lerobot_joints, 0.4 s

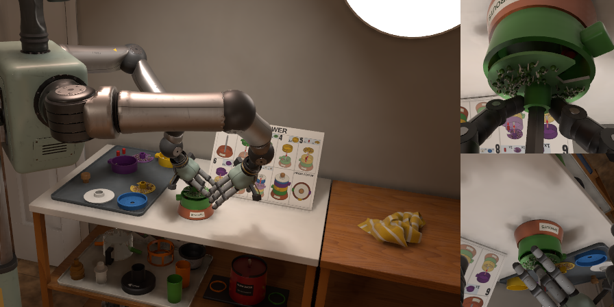R joints 96 30 -125 81 -31 30 -32, 604 -85 168, -4 54 -84, -100 -7 0, 126, tips 0 -75 145, 23 74 147, 0 74 147, -23 74 147. L joints 90 13 -126 96 -64 -37 107, 589 122 107, 53 21 -82, -37 93 -1, 18, tips 0 19 144, 23 -87 142, 0 -17 146, -23 -82 144. Torso joints 846. Base. Camera -217 -1292 937, 51 76 -39, 84 -53 6
{"right_j1.pos": 95.5, "right_j2.pos": 29.9, "right_j3.pos": -125.3, "right_j4.pos": 80.6, "right_j5.pos": -30.5, "right_j6.pos": 29.8, "right_j7.pos": -32.4, "right_grip.pos": 100, "right_thumb_x.pos": 0.0, "right_thumb_y.pos": -75.3, "right_thumb_z.pos": 145.1, "right_index_x.pos": 23.0, "right_index_y.pos": 73.7, "right_index_z.pos": 146.7, "right_middle_x.pos": 0.0, "right_middle_y.pos": 73.7, "right_middle_z.pos": 146.7, "right_ring_x.pos": -23.0, "right_ring_y.pos": 73.7, "right_ring_z.pos": 146.7, "left_j1.pos": 89.9, "left_j2.pos": 12.5, "left_j3.pos": -125.7, "left_j4.pos": 95.8, "left_j5.pos": -63.8, "left_j6.pos": -37.3, "left_j7.pos": 107.5, "left_grip.pos": 15, "left_thumb_x.pos": 0.0, "left_thumb_y.pos": 19.0, "left_thumb_z.pos": 144.4, "left_index_x.pos": 23.0, "left_index_y.pos": -86.5, "left_index_z.pos": 141.7, "left_middle_x.pos": 0.0, "left_middle_y.pos": -17.2, "left_middle_z.pos": 146.1, "left_ring_x.pos": -23.0, "left_ring_y.pos": -81.8, "left_ring_z.pos": 143.9, "t1.pos": 845.6, "forward.pos": 0.0, "left.pos": 0.0, "turn_left.pos": 0.0}

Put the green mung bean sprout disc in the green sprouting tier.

{"right_j1.pos": 95.6, "right_j2.pos": 29.9, "right_j3.pos": -125.2, "right_j4.pos": 80.6, "right_j5.pos": -30.6, "right_j6.pos": 29.9, "right_j7.pos": -32.4, "right_grip.pos": 100, "right_thumb_x.pos": 0.0, "right_thumb_y.pos": -75.3, "right_thumb_z.pos": 145.1, "right_index_x.pos": 23.0, "right_index_y.pos": 73.6, "right_index_z.pos": 146.8, "right_middle_x.pos": 0.0, "right_middle_y.pos": 73.6, "right_middle_z.pos": 146.8, "right_ring_x.pos": -23.0, "right_ring_y.pos": 73.6, "right_ring_z.pos": 146.8, "left_j1.pos": 89.6, "left_j2.pos": 12.3, "left_j3.pos": -126.0, "left_j4.pos": 95.5, "left_j5.pos": -63.3, "left_j6.pos": -37.5, "left_j7.pos": 107.3, "left_grip.pos": 3, "left_thumb_x.pos": 0.0, "left_thumb_y.pos": 7.9, "left_thumb_z.pos": 140.6, "left_index_x.pos": 23.0, "left_index_y.pos": -88.8, "left_index_z.pos": 140.1, "left_middle_x.pos": 0.0, "left_middle_y.pos": 0.5, "left_middle_z.pos": 139.2, "left_ring_x.pos": -23.0, "left_ring_y.pos": -81.5, "left_ring_z.pos": 144.1, "t1.pos": 844.9, "forward.pos": 0.2, "left.pos": -0.1, "turn_left.pos": 0.0}
